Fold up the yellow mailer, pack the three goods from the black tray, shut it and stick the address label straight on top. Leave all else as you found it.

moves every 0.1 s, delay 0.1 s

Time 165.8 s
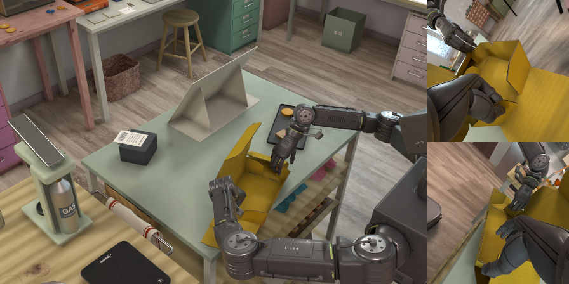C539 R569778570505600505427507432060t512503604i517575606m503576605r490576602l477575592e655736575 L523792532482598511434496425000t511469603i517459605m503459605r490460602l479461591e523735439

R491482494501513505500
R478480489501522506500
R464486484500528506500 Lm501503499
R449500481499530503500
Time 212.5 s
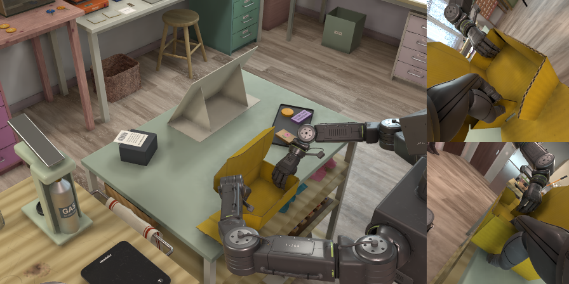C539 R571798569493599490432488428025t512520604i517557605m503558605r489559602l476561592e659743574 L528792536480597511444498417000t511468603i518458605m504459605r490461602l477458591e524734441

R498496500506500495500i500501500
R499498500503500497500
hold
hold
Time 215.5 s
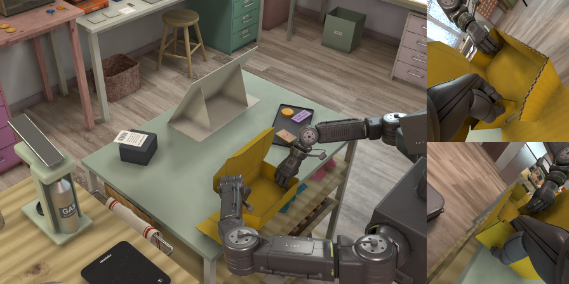C539 R573798568496600508434504425004t513534602i517550604m503552603r489553601l477552592e660738576 L527792536480597510444497417000t512468603i518458605m504459605r490461602l477458591e524734441

R497499504500498500500m500494498l500498500
hold
Rt502525487i499483493m500493498r500498500
R499499500
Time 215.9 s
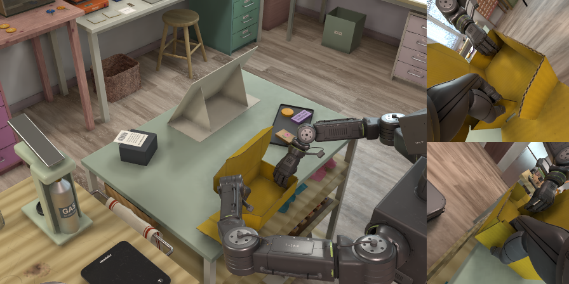C539 R572798570496600508436503423004t513534603i517550605m503551604r489552601l477551592e659739575 L527792536480597510444497417000t512468603i518458605m504459605r490461602l477458591e524734441

Rl501497499
Ri501484493r501497499
hold
Rt502523488i501486494m500495497l500498500 Lt504477490i498515493m500507497r500502499
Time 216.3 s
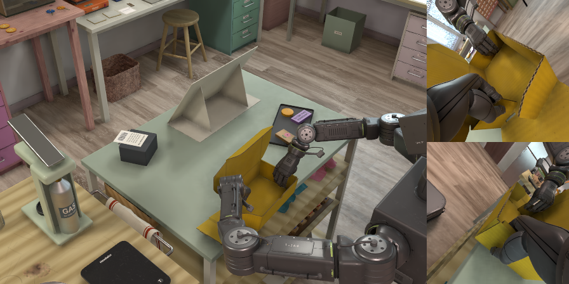C539 R572797570496600508436503423004t512533603i517549605m503550604r490551601l477551592e658739575 L527792536480597510444497417000t512468603i518458605m504459605r490461602l477458591e524734441

R500501499499500502500t501519491i500488495m500496498r500499500l500499500 Lt501492497i499505498m500502499r500501500
R500502499498500503500t501516493i499490496m500497498 Lt500501500i500499500m500499500r500499500
R500504499497500504500t500514495i499491497m500497499l501498499 Lt500501500i500499500r500498500l500498500
R500505499496500505500t500513495i499493497m500498499 Lt500501500i500498500m500498500r500497500l500497500
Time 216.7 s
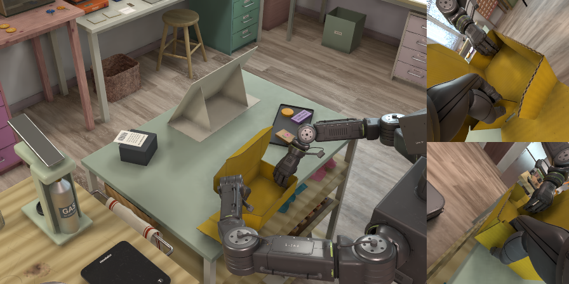C539 R572798570494600507436501423004t513533603i518549605m503551604r490551602l477551592e659739575 L527792536480598510444497417000t511471603i518457606m504458605r490460602l477458591e524734441

R500506499496500505500t500512496i500493498 Lt500501500i500497500m500497500r500497500l500496500
R501507499496500505500t500511496i500494498l500499500 L500499499t501505500i500492500m500492500r500493500l499493500
Rt500510496 L500493499t501512501i500486500m500490500r500484500l499488501
Ri500495498 L501485498i500487500m500489500l499489501
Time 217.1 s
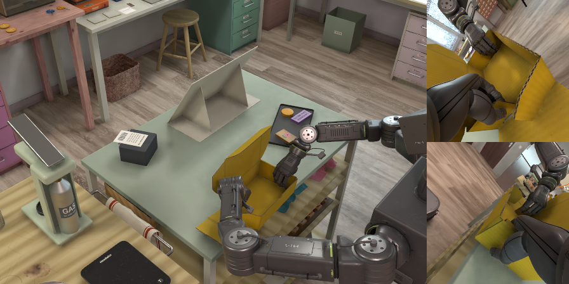C539 R572798570488599503436495423005t512532603i517549605m503550603r490551602l476551592e660741575 L527793536481598510443497418009t511474604i518452605m504453605r490455602l477452591e524734441

Rt500509497 L502474497m499490501l500492501
R501506499499500500500 L503467496t501502500i500497500r500495500l501494500
Ri500495499l501498499 L502469497
L502476497m500499500e498487498
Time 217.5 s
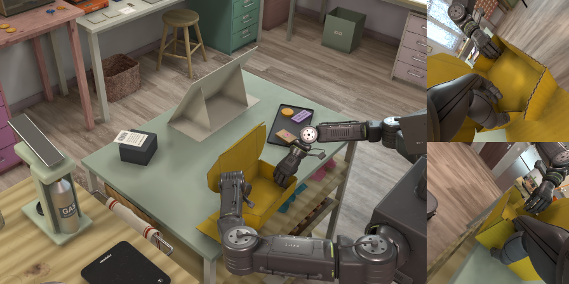C539 R572798570487599502436493423005t512532603i518549604m503550603r490551602l476551592e661742575 L528786535480598510443497418029t512483605i518441605m504442606r490442602l477441592e523731440

Le499491500
Rl501499500 L501493499t500499500
Lt500497500
hold
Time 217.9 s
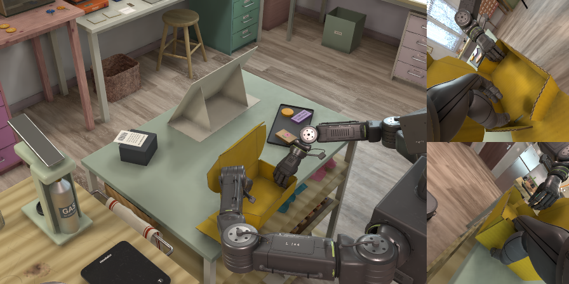C539 R572798570487599502436493423005t512532603i518549605m503550603r490551602l477552592e661741575 L528781535481598510444497418028t513482604i518441605m504442606r490441602l477440592e523728439

Lt500498500
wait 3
L500500500
hold
hold
L510500510504499497500t500495500i500506500m500506500r500505500l500505500
L520500520509498494500t500490500r500510500l500510500
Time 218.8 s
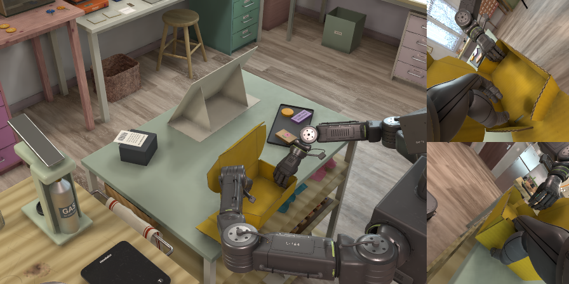C539 R572798570487599502436493423005t512532603i518549605m503550603r490551602l477552592e661741575 L528781535481598510444497418026t513480604i518442605m504442606r490441602l477440592e523728439

L531500531515498492500t500495500i500506500m500506500r500507500l500504500
L537500538518497490500t500496500i500506500m500506500r500504500l500505500
L538500542517498488500t500498499i500502499m500502499r500502500e509521521
L535501544515498486500t501487496i500507497m500504498e512522527
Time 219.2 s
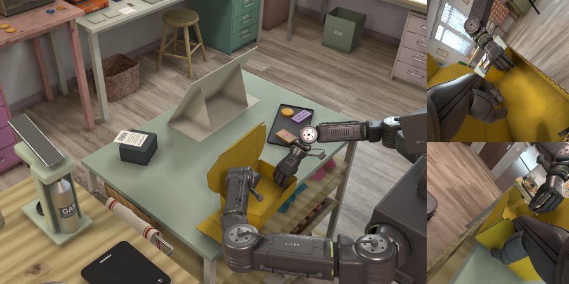C539 R572798570487599502436493423005t512532603i518549605m503550603r490551602l477552592e661741575 L537781544489597523446514417011t513473604i518449606m504450606r490449602l477447592e524732442

L531501547513498484500t500497500i500502500m500501500
L528502548511498484500t501494498i500505499m500503499r500501500
L525502546509499484500t501489495i499508498m500504499
L523501542507499486500t500501500i500499500m499500500
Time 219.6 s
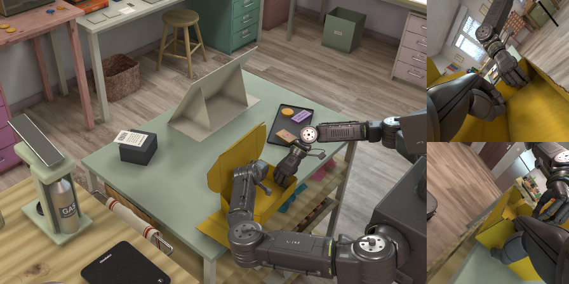C539 R572798570487599502436493423005t512532603i518549605m503550603r490551602l477552592e661742575 L548781559504593536451533419000t513466603i518454604m504452604r490451602l477449592e528739451

L522501536504499488500t500496499i500501499m500501500
Rt501509497i499496498 L520500531501499490500t500507503i500497501m500498501
L518499526499500492500t500501501i500501500m501500500
L515499521498500494500t500506502i500498501m500498501
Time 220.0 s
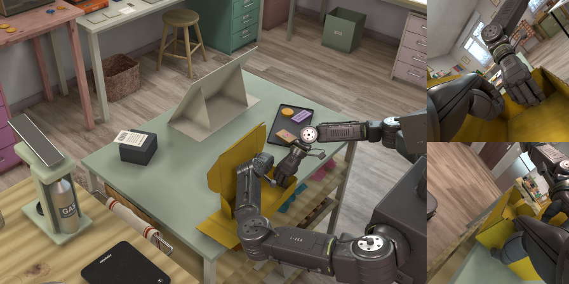C539 R572798570487599502436493423005t512532603i517549605m503550603r490551602l477552592e661742575 L555781571516591539457542420000t513466603i518453604m504453604r490451602l477449592e535745461

L511499514499500496500
Li500498501
hold
hold
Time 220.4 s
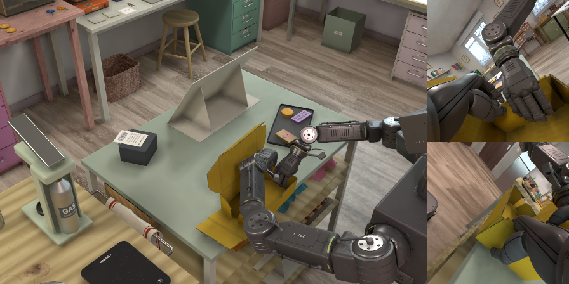C539 R572798570487599502436493423005t512532603i517550604m503551603r490551602l477552592e661742575 L558781575520591538459542420005t513470604i518452605m504451605r490451602l477449592e540746467

hold
L499503499
L499505500
L499508500
Rt501508498i500496500m501497499r500498499l501498499 L499509499
L500511499
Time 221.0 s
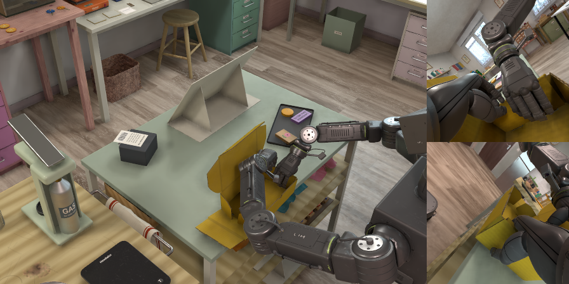C539 R572798570487599502436493423005t512532603i517550604m503551603r490551602l477552592e661742575 L558782575520590538459543420006t513470604i518451606m504452605r490451602l477449592e540747468

L500513499500500500500e503505501
Rl501499500 L500515500i500502499
Rt502509497i500496498 L500516500i500504499
L500516500i500507498
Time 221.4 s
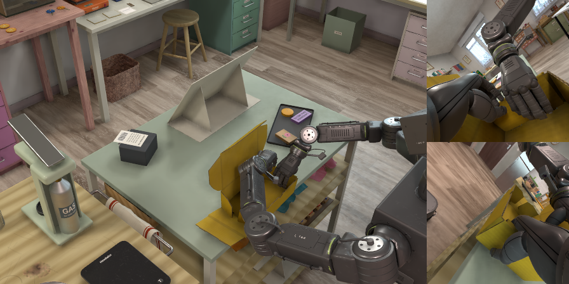C539 R572798570487599502436493423005t512532603i517549605m504550603r490551601l477551591e661742575 L558783575520590539459544420009t513470604i518446607m503451605r490451602l477449592e541747467

Ri500497499 Li499511497
Rt503510497i500496499 Li499516496
Li498517496
R500504499r500499500 Li499518496
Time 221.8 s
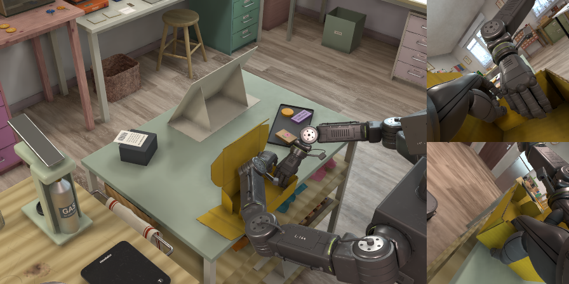C539 R572799570487599502436493423005t512532603i517550605m504550603r490551601l477551592e661742575 L558784575521589540459545421011t513470604i518442606m504452605r490451602l477449592e541748467

Li499519495
Li499520495
Li498521494
Rt502507498i500497499 L500512500i498521494m500497501
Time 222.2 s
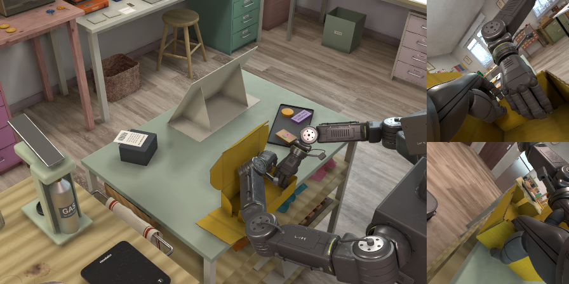C539 R572799570487599502436493423005t512532603i517549605m504550603r490551601l478551592e661742575 L558784575521589540460545421008t513470604i519445606m504453604r490451602l477449592e541748467

Rt501502500i500499500m500499500r500499500 L500510500i498521493
Rt500499500i500501500m500501500r500501500l500501500 L500506500i499520493m499495502
R500502499t500499500 L500502500i499520492
R500499499500501499500t500498500i500502500m500502500r500502500l500502500 L499498500m499493503
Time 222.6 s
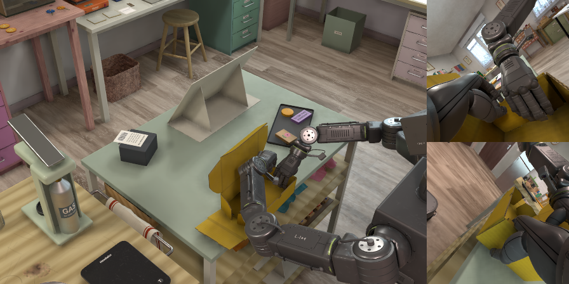C539 R572799569487599502436493423007t512531604i517550605m504551604r489551602l477552592e660742574 L558783575521589540459545421005t513470604i516450606m504455603r490451602l477449592e541748467

R499496498500502499500t500498500i500503500m500503500r500503500l500502500 L498494499i501519492m500492504
R500494496500502500500t501493500i500507500m500506500r500505500l500504500 L498492497m500489506
R500493496500502500500t501492500m500506501r500506500l500505500 L499492496i502515493m500488506
R500494497i500505500l500506500 L499495497i499505497m500498501
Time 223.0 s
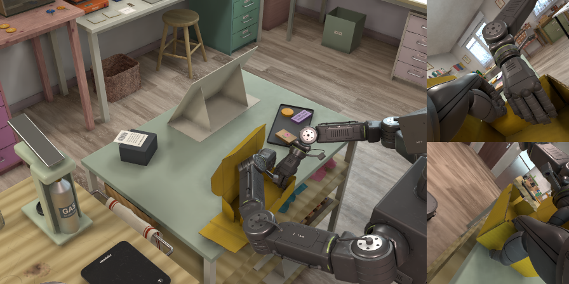C539 R571799569488599502435493424013t512528604i517554605m504554604r489555602l477555592e661742575 L558782576520590539459543420002t513470604i518461602m503450606r490451602l477449592e540746467

R500496498500501500500t501496500r500502500 L500496498t500498500i500491503m500504498
Rm499501501l500502500 Li500488505
Rt500498501 Li501489504
hold
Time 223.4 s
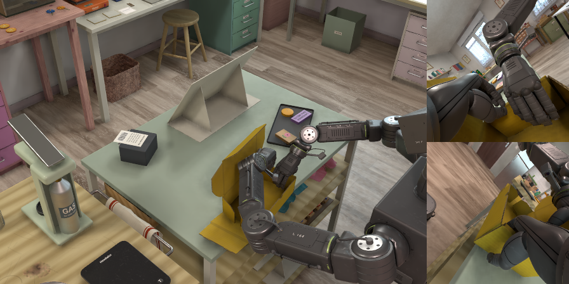C539 R571797569488599502434493425024t513521604i517558605m504558605r489559602l477561592e661741575 L557781575520590538459543420004t513471605i517458603m503450606r490451602l477449592e539745467

hold
Li500499500
R501499498e498497501
R501498498 L501499497
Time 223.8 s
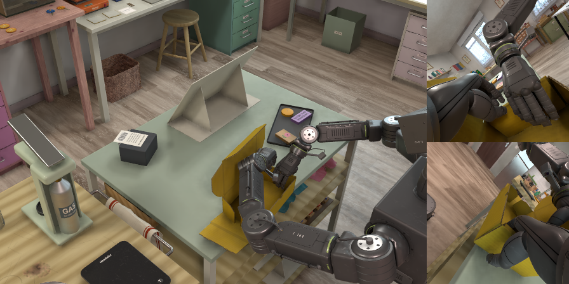C539 R571797569488599502434493425026t512520605i517558605m503559605r489559602l477561592e661741575 L558780575520590538459543420006t513470605i518452605m503451605r490451602l477449592e539745467

hold
hold
hold
hold
R500500498t500495500i500505500m500505500r500505500l500505500 L493498486500496503500t500505500i500494500m500495500r500494500l500495500
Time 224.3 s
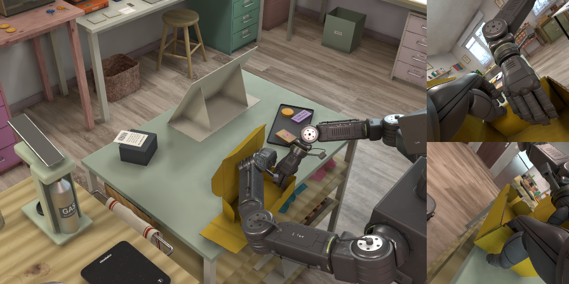C539 R571797569488599502434493425026t512520605i517558605m503559605r489559602l477561592e662740575 L558780575520590538459543420006t513470605i518452605m503451605r490451602l477449592e539745466

Rt500490500i500511500m500510500r500511500l500510500 L486497473500491506500t500511500i500489500m500489500r500492500l500491500e476482472
Rt500485500i500516500m500515500r500513501l500515499 L480495458498486508500t500516500i500484500m500486500r500488500l500485500e466466460
R500497498t500487500m500513500r500513500 L478494449495483508500t500518500i500482500m500483500r500485501l499484500
R499485499500497499500r500508500 L479494444492481507500t500519500i500481500m500485500r500482501l500484499
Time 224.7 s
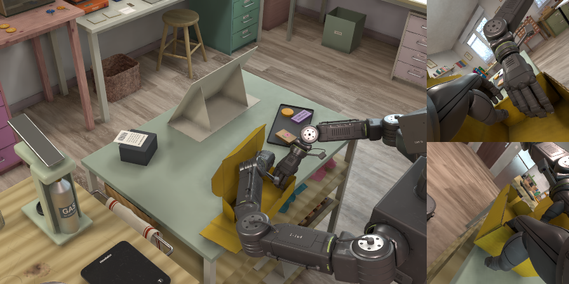C539 R571797569488599502434493425044t512511605i517568605m503568605r489568602l477571592e662740575 L554780569512591539463540416025t513479605i518442605m503442605r490443602l477440592e533741460

R498472500500495498500l500502499 L481494443489480506500t500519500i500482500m500483500r500479500l501485497
R496460499501496497500 L482494448489479505500t500519499i500482500m500481500r500481500l501486495
R494455498502498496500 L482493454489478504500t500515498i500487499m500483500r500486499l500490495
R491458495502503494500 L479492460491474501500r500492499l499492496
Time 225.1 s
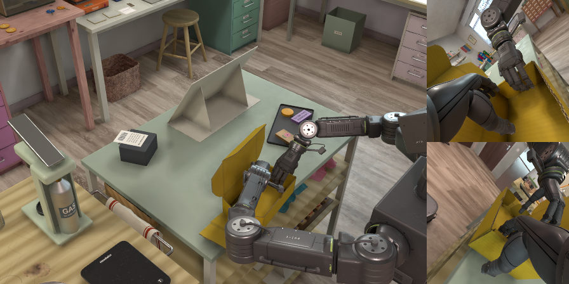C539 R571791569489599501437494423060t512503605i517575605m503576605r489576602l477577591e660737576 L547778553498595531478530407070t512502605i518419606m503421606r490420603l477420590e525730446

R486465492502507493500 L477492464492470499500r500495499
R478473485502513492500 L474492464492467498500
R471480480502516491500e468482496 L472493462493466497500r500498500
R468489478501518492500e465486494 L469496457494465496500
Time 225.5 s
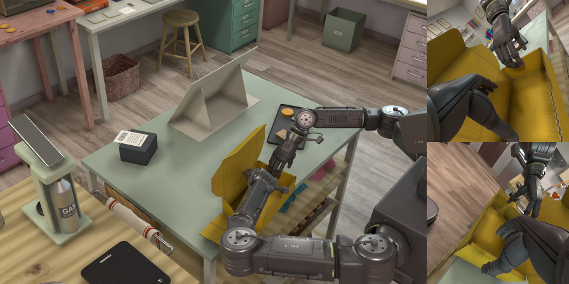C539 R567779567496600504432500426060t512503605i517575605m503576605r489576602l477577590e656731576 L540776541491597520506521402081t512511603i518411604m503410606r490411602l476412586e522731437

R469498480500517493500e468491492 L468500454495465495500
R477510487501514496500e475500493 L468508451496466493500
R486521495501509498500e483507494 L471515453497467493500
R494533501501506499500e491514495 L477523462500471492500
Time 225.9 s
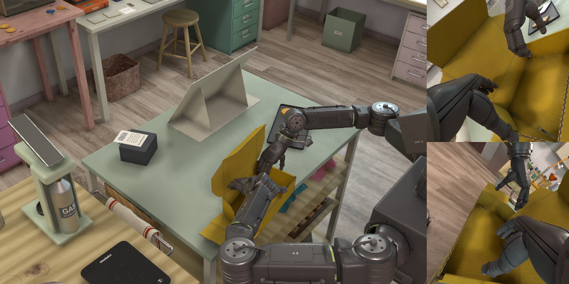C539 R558777561505600504420507440060t512503605i517575605m503576605r489576602l477577590e646728575 L530776527490599511542514410081t512511603i518411604m503410606r489410602l476412586e521731428

R497540503501504499500e492517495 L485527474502475491500
R499544503e493521494 L493527486506479491500
R500543501e494520494 L499525495507482492500
R501536500 L501517499506487494500
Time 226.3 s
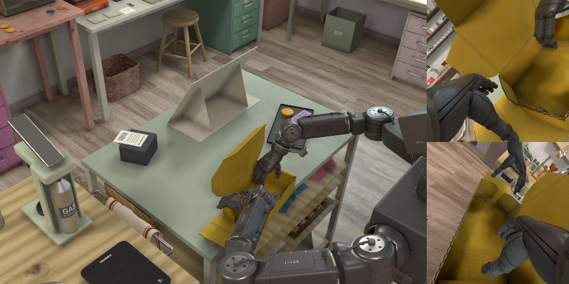C539 R556788562507600505417509444060t512503605i517575605m503576605r489576602l477577590e644732573 L524784518497599511567510426081t512511603i518411604m503410606r489410602l476412586e522735422

R502528499
R502520499
R501515499
R501511500
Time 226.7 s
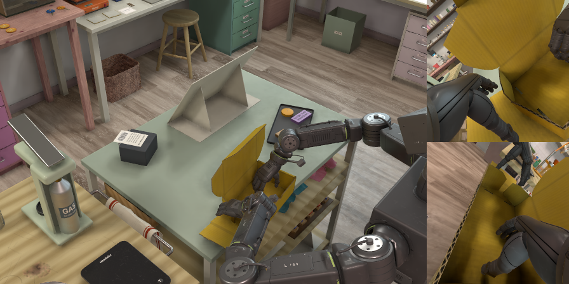C539 R556799562507600505417509445060t512503605i517575605m503576605r489576602l477577590e643737572 L524788518500599516575510435081t512511603i518411604m503410606r489410602l476412586e523738421

R501511500i500501500
hold
hold
Ri500502501
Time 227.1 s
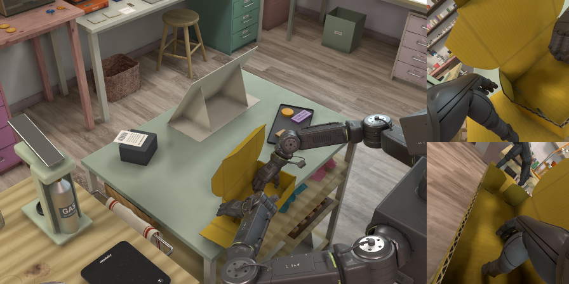C539 R555799562505600504417507445059t512503605i518574605m503575605r489576602l477577590e643738572 L525788517500599516575510435081t512511603i518411604m503410606r489410602l476412586e523739422

Rm500502501 L501501503
Ri500503500 L508503513
Ri500504500m500503501 L514505522e501504525
L514505522
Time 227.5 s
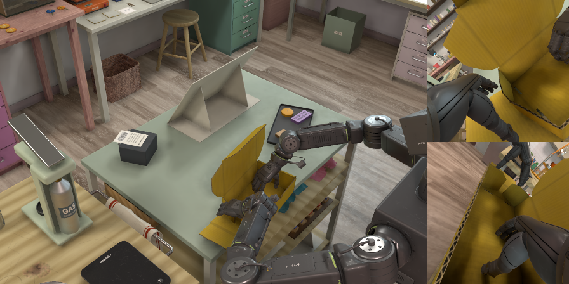C539 R555799562505600504417506445059t512503605i518574605m503574605r489576602l477577590e643738572 L525788518500599516575510435081t512511603i518411604m503410606r489410602l476412586e523739423

Rm500504501
R502510500i500505500 Li500499500
hold
hold
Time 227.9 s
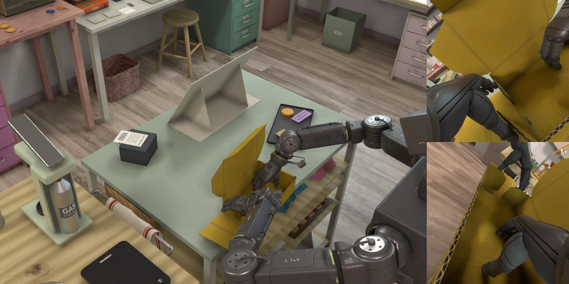C539 R555799562504600504417506445059t512503605i518574605m504575605r489576602l477577590e643738572 L529789523500599516575510435081t512511603i518411604m503410606r489410602l476412586e523740429

Ri500505500
Rm500504502
L499501501i500498499
Ri499506500m500504502 L499501502
hold
Rm500505502
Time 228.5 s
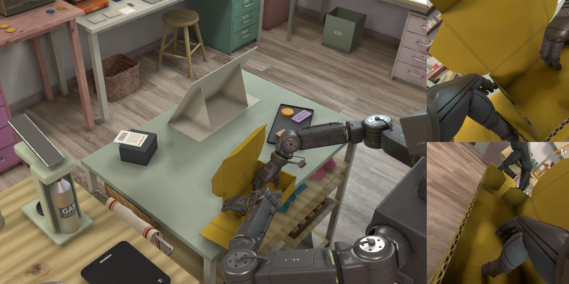C539 R555799562504600504417506445059t512503605i518575605m504575605r489576602l477577590e643738572 L529789524500599516575510435081t512511603i517413605m503410606r489410602l476412586e523740429

L499501501i501496499
hold
Li501496498
hold
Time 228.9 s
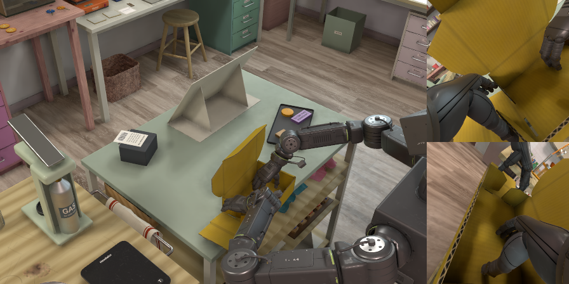C539 R555799562504600504417506445060t512503605i518576606m503576605r489576602l477577590e643738572 L528790524500599516575510435081t512511603i518411604m503410606r489410602l476412586e523740429

hold
L511501516
L523502531i501500500
L533502539i501500501
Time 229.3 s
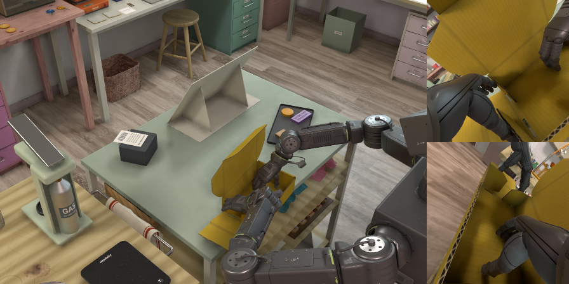C539 R555799562504600504417506445060t512503605i518575606m503576605r489576602l477577590e643738572 L530790526500599516575510435081t512511603i517409603m503410606r489410602l476412586e524740430

Rm500504501 L536501537i501501501
Ri499506499 L529500527t503499500e509505533
L518500517t504500501e506501521
L506500509t504501500
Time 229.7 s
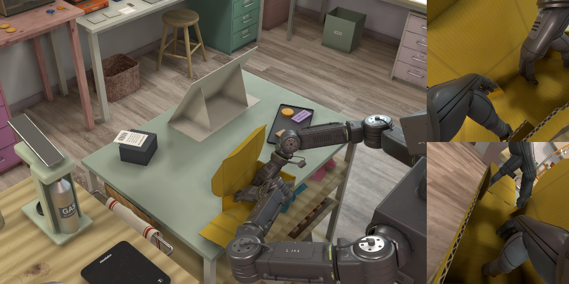C539 R555799562504600504417506445061t512503605i518576605m503577605r489576602l477577590e643738572 L540790536500599516575510435081t511509603i518411604m503410606r489410602l476412586e527743443

L496500506t503502500
Rm500502502 L487500507
L482500508
L484500507m500500499
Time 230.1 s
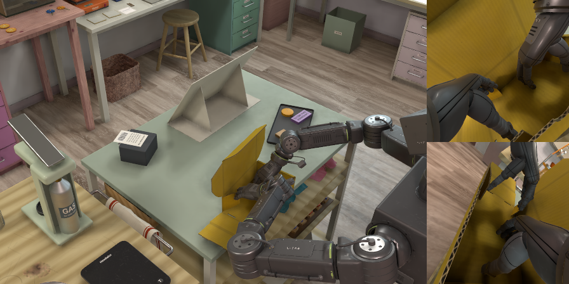C539 R555799562504600504417506445061t512503605i517577605m503577605r489576602l477577590e643738572 L539790539500599516575510435081t514510603i518411604m503411606r489410602l476412586e528743446

Ri500504499 L489500502
L494498492m500499499
Ri500502500 L496494482t500501499
Rm500502503 L496489477t499502499m500498500
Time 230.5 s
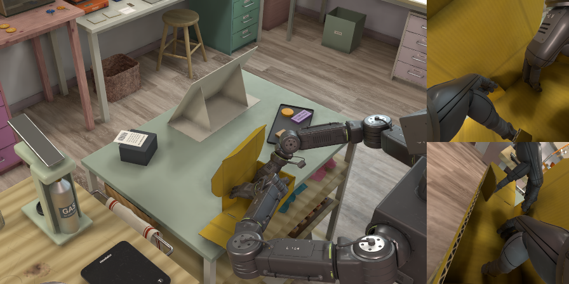C539 R555799562504600504417506445062t512503605i517579604m504576604r489576602l477577590e643738572 L535790539500599516575510435081t514510603i518411604m503411605r489410602l476412586e527742445

Ri500499501 L495483475
L493475475t500502499
Ri500498500 L490470474500501500500i499500500e490481472
Ri500498500m499502503 L486473472501504497500t500501500m500501500e491481465
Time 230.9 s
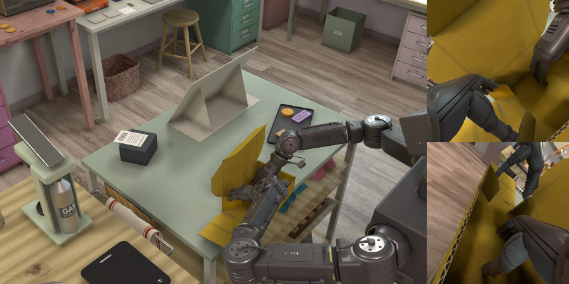C539 R555799562504600504417506445062t512503605i517579605m504575605r489576602l477577590e643738572 L534784531500599516575511435081t513511603i518411604m503410605r489410602l476412586e525740438

Ri500497500m499503503 L481481469502508494500e492482454
Ri500497500 L475488460504513490500t499499500
Ri501497500 L470492451506516488500t499499500
L469494440507516486500t500499500
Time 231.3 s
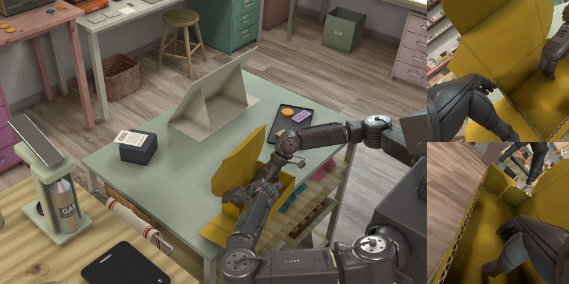C539 R555799562504600504417506445060t512503605i517577605m503575605r489576602l477577590e643738572 L528778521508598518569507428081t513511603i517411604m503410605r490410602l476412586e522735425

Ri501498500 L469495433508515485500
L472500429509511485500
L476508429510508485500
Ri499500500m500504502 L481522433510504486500
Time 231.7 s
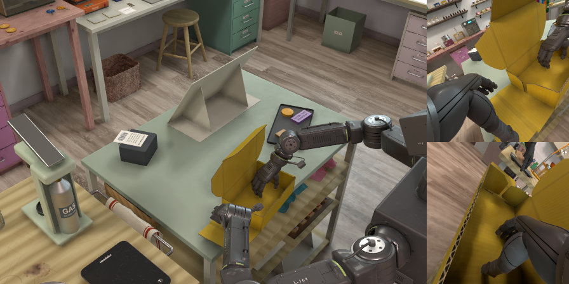C539 R555799562504600504417506445059t512503605i518575605m503575605r489576602l477577590e643738572 L519777501526594523558503419081t513511603i517411604m503411605r490410602l476412586e525730400

Ri499501500 L485535440510500487500
Rm500505502 L490545453509497490500
Rm500505503 L494547466508496493500
L497538479505497496500
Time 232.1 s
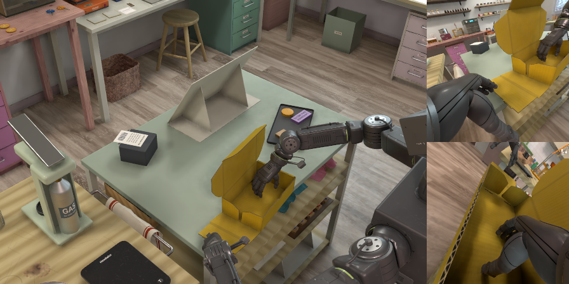C539 R555799562504600504417506445060t512503605i518575605m503575605r489576602l477577590e643738572 L515787483539586532558504418081t513511603i517411604m503411605r490410602l476412586e532729383

L499525489503498498500
hold
L501505499500499499500
hold
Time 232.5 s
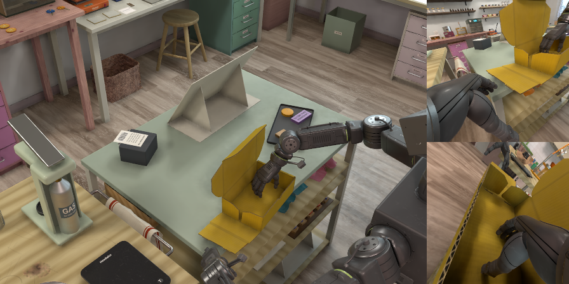C539 R555799562504600504417506445060t512503605i517575605m503575605r489576602l477577590e643738572 L514795479541584536560506420081t513511603i517411604m503411605r490410602l476412586e534731381

Rm500506502
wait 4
Rm500506503 L501499501
hold
hold
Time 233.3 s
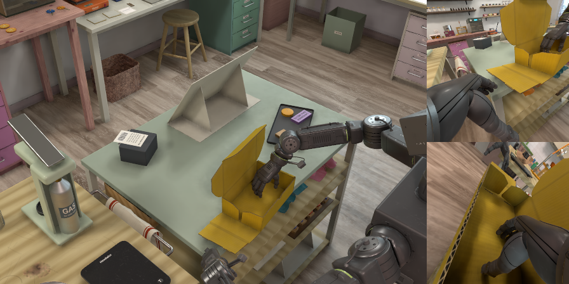C539 R555799562504600504417506445060t512503605i517576605m503575605r489576602l477577590e643738572 L514795479541584536560505420081t513511603i517411604m503411605r490410602l476412586e534731381

Ri501500501
hold
hold
Rm500507502
Ri500500499
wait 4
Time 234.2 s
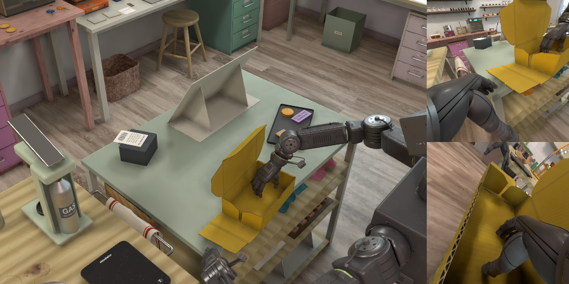C539 R555799562504600504417506445060t512503605i518576605m504576605r489576602l477577590e643738572 L515795479541584536560505420081t513511603i517411604m503411605r490410602l476412586e534731381

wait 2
Rm499507502
Lt500491502i500502501m500504501r500503500l500501501
L499502500t500489501i500508501m500509500r500509500l501506503
L497504500t499490501i500512501m500512500r500512500l501508504
L497504500t499494500i501511500m500510500r500510500l501508504
Lt500496500m500505500r500505500l500505502
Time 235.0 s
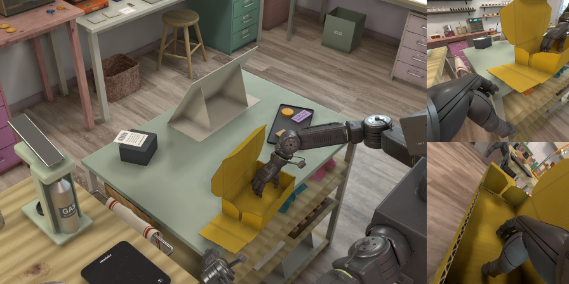C539 R555799562504600504417506445060t512503605i518576605m503576605r489576602l477577590e643738572 L514796479541584536560505420067t513500604i517421607m503420605r490420602l477419589e534731381

Lt500493501i500495500m500501500r500503500
Ri500500501 L500501501t501486500i500500501m500504500r500501500
L503503504501500499500t500500501i500501500m500501500l500501501
L506506509t500504500i500504499l500502501
